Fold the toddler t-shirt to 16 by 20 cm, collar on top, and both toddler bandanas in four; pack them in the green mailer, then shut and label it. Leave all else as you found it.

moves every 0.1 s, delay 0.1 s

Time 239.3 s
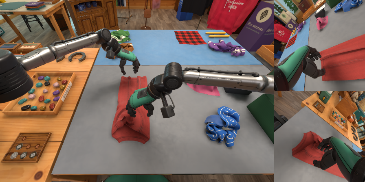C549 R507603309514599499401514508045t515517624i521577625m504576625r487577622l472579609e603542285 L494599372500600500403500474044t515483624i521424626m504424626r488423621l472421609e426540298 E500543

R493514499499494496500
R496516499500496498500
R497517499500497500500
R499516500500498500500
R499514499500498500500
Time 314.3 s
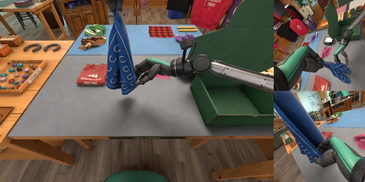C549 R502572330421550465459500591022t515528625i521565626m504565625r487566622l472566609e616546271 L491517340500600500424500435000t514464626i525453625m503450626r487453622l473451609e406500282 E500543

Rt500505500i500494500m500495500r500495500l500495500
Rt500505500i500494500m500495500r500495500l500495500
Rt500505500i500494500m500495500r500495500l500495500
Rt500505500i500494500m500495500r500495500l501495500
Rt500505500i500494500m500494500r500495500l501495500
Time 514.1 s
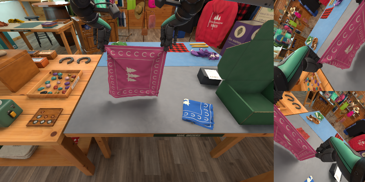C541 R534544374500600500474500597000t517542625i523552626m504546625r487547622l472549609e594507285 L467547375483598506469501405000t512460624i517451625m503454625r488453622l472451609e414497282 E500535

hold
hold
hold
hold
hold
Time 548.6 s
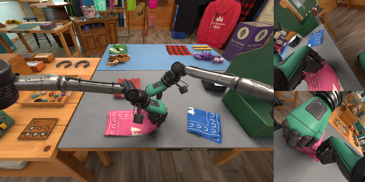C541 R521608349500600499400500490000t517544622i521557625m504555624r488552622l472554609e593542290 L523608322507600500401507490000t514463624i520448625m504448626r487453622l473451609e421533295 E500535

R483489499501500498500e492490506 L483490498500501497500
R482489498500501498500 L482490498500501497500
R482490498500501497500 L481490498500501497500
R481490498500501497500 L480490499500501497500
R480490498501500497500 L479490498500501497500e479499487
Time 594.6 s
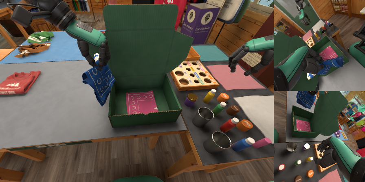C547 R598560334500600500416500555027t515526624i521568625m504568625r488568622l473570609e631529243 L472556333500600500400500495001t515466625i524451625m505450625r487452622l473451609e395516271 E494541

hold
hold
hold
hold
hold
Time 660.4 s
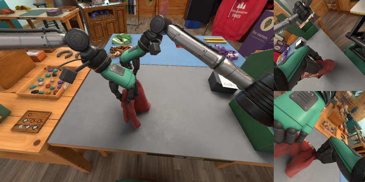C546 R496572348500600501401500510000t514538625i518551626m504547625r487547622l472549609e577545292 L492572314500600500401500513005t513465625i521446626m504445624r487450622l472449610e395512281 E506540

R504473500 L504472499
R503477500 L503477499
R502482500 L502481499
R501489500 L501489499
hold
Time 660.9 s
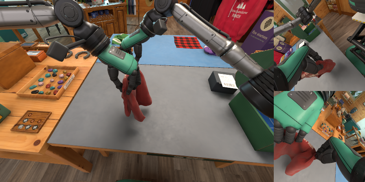C546 R498560348500600500401500510000t514538625i518551626m504547625r487547622l472549609e577541293 L494560314500600500401500513005t513465625i521446626m504445624r487449622l472449610e396509281 E506540

hold
hold
hold
L500499500
hold
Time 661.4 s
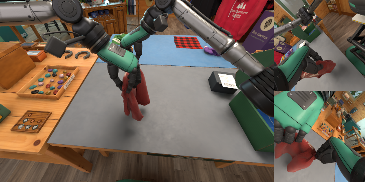C546 R498560348500600500401500510000t514538625i518551626m504547625r487547622l472549609e577541293 L494560314500600500401500513005t513465625i521446626m504445624r487449622l472449610e396509281 E506540

hold
hold
hold
hold
hold
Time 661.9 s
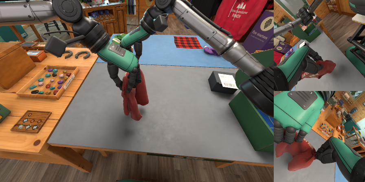C546 R498560348500600500401500510000t514538625i518551626m504547625r487547622l472549609e577541293 L494560314500600500401500513005t513465625i521446626m504445624r487449622l472449610e396509281 E506540

hold
hold
hold
hold
hold
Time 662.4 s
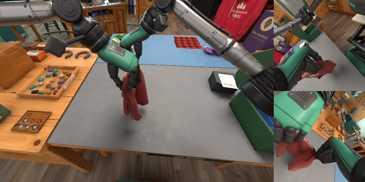C546 R498560348500600500401500510000t514538625i518551626m504547625r487547622l472549609e577541293 L494560314500600500401500513005t513465625i521446626m504445624r487449622l472449610e396509281 E506540

hold
hold
hold
hold
hold
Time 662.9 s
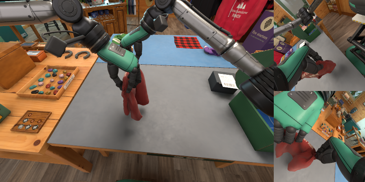C546 R498560348500600500401500510000t514538625i518551626m504547625r487547622l472549609e577541293 L494560314500600500401500513005t513465625i521446626m504445624r487449622l472449610e396509281 E506540

hold
hold
hold
hold
hold
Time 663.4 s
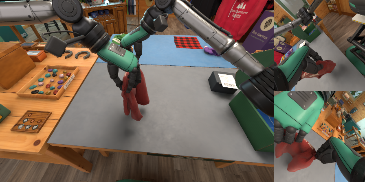C546 R498560348500600500401500510000t514538625i518551626m504547625r487547622l472549609e577541293 L494560314500600500401500513005t513465625i521446626m504445624r487449622l472449610e396509281 E506540

R500500501 L500500498500501500500
R500500502500499500500 L500500498500502500500
R500499502500497500500 L500499497500504500500
R501499502500497500500 L500499497500505500500
R501500501500497500500 L500499497500504500500
R501500501 L500500498500503500500
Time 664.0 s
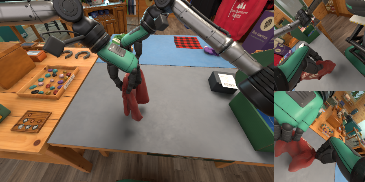C546 R498560349500600500400500507000t514538625i518551626m504547626r487547622l472549609e576540293 L494560313500600500402500518005t513465625i521446626m504445624r487449622l472449610e397509281 E506540

L500499499500502500500
hold
hold
R500500500500499500500 L500500499
hold
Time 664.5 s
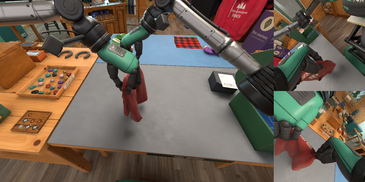C546 R498560349500600500400500506000t514538625i518551626m504547626r487547622l472549609e575540293 L494560313500600500402500521005t513465625i521446626m504445624r487449622l472449610e397509282 E506540

hold
hold
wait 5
R500499501 L500499498500501500500
R500499502 L500499497500502500500
R500500503500499500500 L500500497500503500500
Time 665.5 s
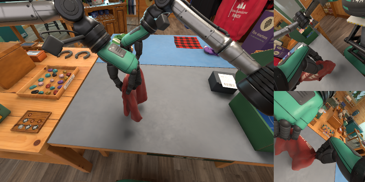C546 R498560349500600500400500505000t514538625i518551626m504547626r487547622l472549609e575540293 L494560312500600500402500522005t513465625i521446626m504445624r487449622l472449610e397509282 E506540

hold
L499500498
R501499501
hold
hold
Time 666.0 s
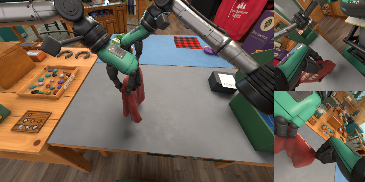C546 R498560350500600500400500504000t514538625i518551626m504547626r487547622l472549609e574540293 L494560312500600500403500524005t513465625i521446626m504445624r487449622l472449610e397510282 E506540

R500500500
hold
hold
hold
hold
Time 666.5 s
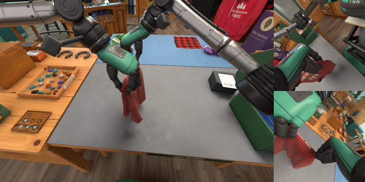C546 R498560350500600500400500504000t514538625i518551626m504547626r487547622l472549609e574540293 L494560312500600500403500524005t513465625i521446626m504445624r487449622l472449610e397510282 E506540

hold
hold
hold
hold
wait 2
B500497500
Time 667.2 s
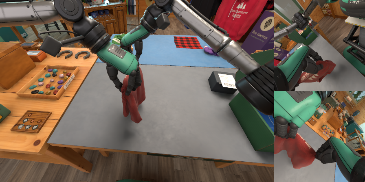C546 R498560350500600500400500504000t514538625i518551626m504547626r487547622l472549609e574540293 L494560312500600500403500524005t513465625i521446626m504445624r487449622l472449610e397510282 E506540

B499491500
B498483500
B497476499
B497468499
L503499499 B496461499
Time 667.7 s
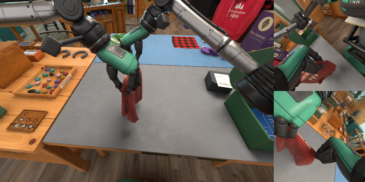C546 R498560350500600500400500504000t514538625i518551626m504547626r487547622l472549609e575540293 L494560312501600500403501524005t513465625i521446626m504445624r487449622l472449610e397510282 E506540

B495454500
B494449499
B494444499
B493440499
B493436500
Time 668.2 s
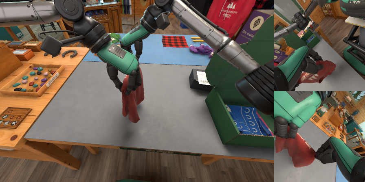C546 R498560350500600500400500504000t514538625i518551626m504547626r487547622l472549609e571540294 L494560312500600500403501524005t513465625i521446626m504445624r487449622l472449610e394510283 E506540

B493434499
B493433499
B492434499
B492434499
B493436499
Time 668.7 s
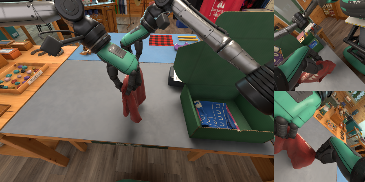C546 R498560350500600500400500504000t514538625i518551626m504547626r487547622l472549609e571540294 L494560312500600500403500524005t513465625i521446626m504445624r487449622l472449610e394510283 E506540

B494439499
B494443499
B494447499
B495453499
B495460499
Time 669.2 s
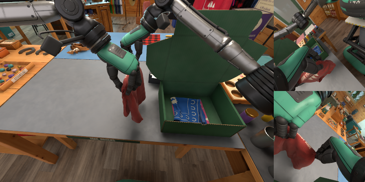C546 R498560350499600500400499504000t514538625i518551626m504547626r487547622l472549609e572540294 L494560312500600500403500524005t513465625i521446626m504445624r487449622l472449610e394510282 E506540

B496466499
B497473500
B498481500
B499489500
hold
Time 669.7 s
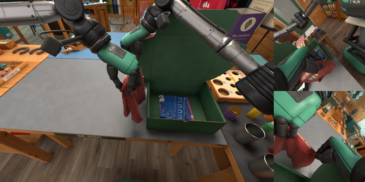C546 R498560350499600500400499504000t514538625i518551626m504547626r487547622l472549609e573540293 L494560312500600500403500524005t513465625i521446626m504445624r487449622l472449610e396510282 E506540

hold
hold
hold
hold
hold
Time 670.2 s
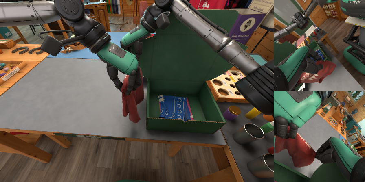C546 R498560350500600500400500504000t514538625i518551626m504547626r487547622l472549609e574540293 L494560312500600500403500524005t513465625i521446626m504445624r487449622l472449610e397510282 E506540

R500500500
hold
hold
hold
hold
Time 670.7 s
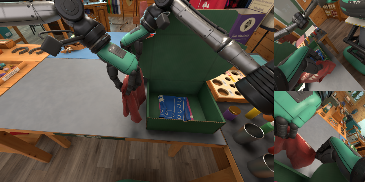C546 R498560350500600500400500504000t514538625i518551626m504547626r487547622l472549609e574540293 L494560312500600500403500524005t513465625i521446626m504445624r487449622l472449610e397510282 E506540

hold
hold
hold
hold
hold
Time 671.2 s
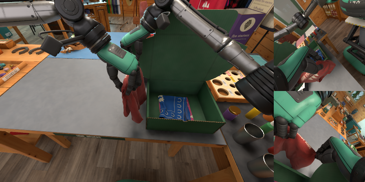C546 R498560350500600500400500504000t514538625i518551626m504547626r487547622l472549609e574540293 L494560312500600500403500524005t513465625i521446626m504445624r487449622l472449610e397510282 E506540

hold
hold
hold
hold
hold
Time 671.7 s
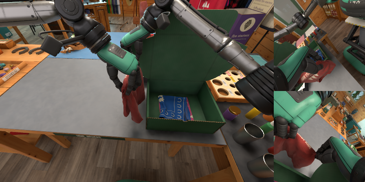C546 R498560350500600500400500504000t514538625i518551626m504547626r487547622l472549609e574540293 L494560312500600500403500524005t513465625i521446626m504445624r487449622l472449610e397510282 E506540

hold
hold
hold
hold
hold
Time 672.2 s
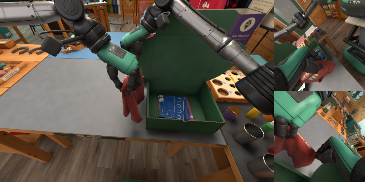C546 R498560350500600500400500504000t514538625i518551626m504547626r487547622l472549609e574540293 L494560312500600500403500524005t513465625i521446626m504445624r487449622l472449610e397510282 E506540

hold
hold
hold
hold
hold
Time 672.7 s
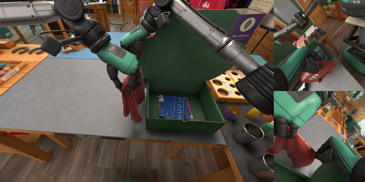C546 R498560350500600500400500504000t514538625i518551626m504547626r487547622l472549609e574540293 L494560312500600500403500524005t513465625i521446626m504445624r487449622l472449610e397510282 E506540

hold
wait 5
R500501502503500500500 L500501502
R501502503506500500500 L501502504
R501503504509500500500 L501503506
R502503505511499499500 L502502507500499500500
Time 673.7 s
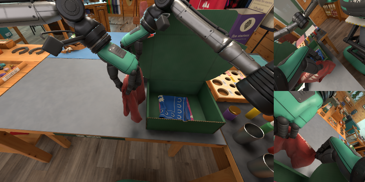C546 R498561351500600505400499504000t514538625i518551626m504547626r487547622l472549609e576541293 L494561313500600499403500524005t513465625i521446626m504445624r487449622l472449610e398510283 E506540

R503504505512499499500 L503503507
R503504505513499500500 L504503507
R504505505514500500500 L504504506
R505505504515500500500 L505504506501499501500
R508505503514500499500 L508504504
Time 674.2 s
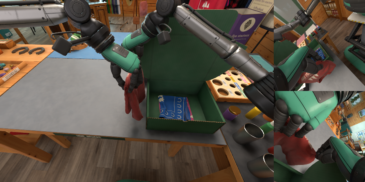C546 R500562354500597526400500503000t514538625i518551626m504546625r487547622l472549609e582544290 L496563317500600499403500523005t513465625i521446626m504445624r487449622l472449610e400510285 E506540

R512505501511499499500 L512503502
R521504500508499500500m500498499 L521503501
R530505499505500500500 L530503500e522494515
R537505498503500500500 L538504498e529490517
R540505498502500500500 L541504497e531492517
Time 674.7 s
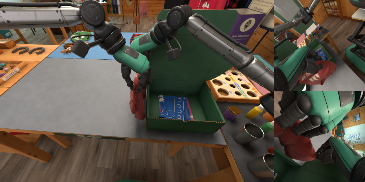C546 R509565355501591541400500502000t514539625i518552626m504543623r487547622l472549609e594547284 L506565317499600500402499522005t513465625i521446626m504445624r487449622l472449610e409508291 E506540

R541506497e528503481 L541506496e532495516
R540508497e526502480 L540508496500499499500e532497515
R537509497500500500500 L538509496e531497513
R534511497 L535510496e530498511
R530513497 L531511497
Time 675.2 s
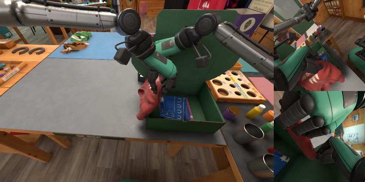C546 R530569353501590543400500502000t514539625i518552626m504543624r487547622l472549609e606549275 L527569316499600499402500522005t513465625i521446626m504445624r487449622l472449610e425507299 E506540

R527512498 L527512497
R523513498 L523513497
R521513498 L520513498
R518513498 L517513498
R515513498 L515512498
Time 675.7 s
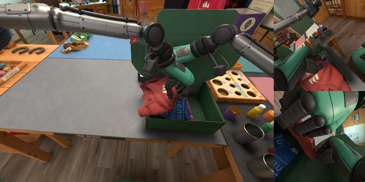C546 R542576352501591542400500502000t514539625i518552626m504543624r487547622l472549609e611552268 L538576315500600499402500521005t513465625i521446626m504445624r487449622l472449610e436509302 E506540

R511512499 L512511498
R509510499 L510509499
R505505500 L506506499
hold
hold
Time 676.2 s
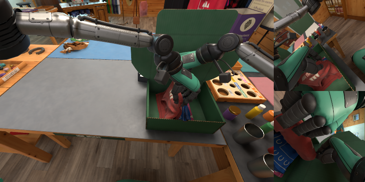C546 R545580351501591542400500502000t514539625i518552626m504543624r487547622l472549609e613553265 L542580314500600500402500521005t513465625i521447626m504445624r487449622l472449610e440511303 E506540

hold
hold
R500500500
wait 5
R507504499 L507503499e506498500
R515509499500500499500 L514508499500500499500e514503502
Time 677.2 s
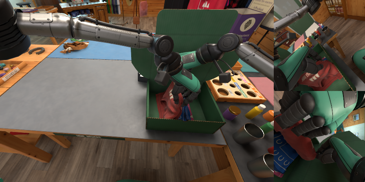C546 R546580351501591542400500502000t514539625i518552626m504543624r487547622l472549609e614553265 L543580314500600500402500521005t513465625i521446626m504445624r487449622l472449610e441511303 E506540

R522514498500500498500 L521513498500500498500e518507503
R525516498500500498500 L524517498499500498500e521513504
R526519498500501497500 L527520498499500498500e524513503
R527523498501501497500 L527523497500500497500
R527527498501501497500 L528526497500499496500
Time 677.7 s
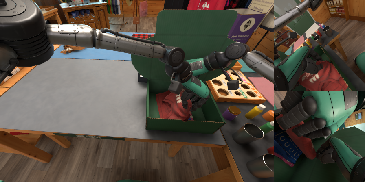C546 R558589350505590542400504503000t514539625i518552626m504543624r487547622l472549609e617553259 L555589313503600499402504522005t513465625i521446626m504445624r487449622l472449610e452517305 E506540

R527528498501501496500 L527528497500498496500
R525529498501501496500 L526530497499499496500
R522529498501500496500 L523529498500499496500
R520528498500500496500e503501493 L520528498500499496500
R517526498500500496500 L518527499500500496500
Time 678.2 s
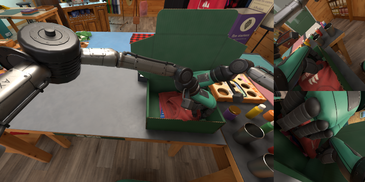C546 R572605349512590543401511504000t514540625i518552626m504543624r487547622l472549609e620555253 L568604312510599497403510520005t513465625i521446626m504444624r487449622l472449610e462529305 E506540

R514522499500500497500 L514524499500500497500e511529497
R510520499500500498500 L511520499500500497500e505528496
R506511500 L506512499e501517497
R502504500
R500500500500500499500
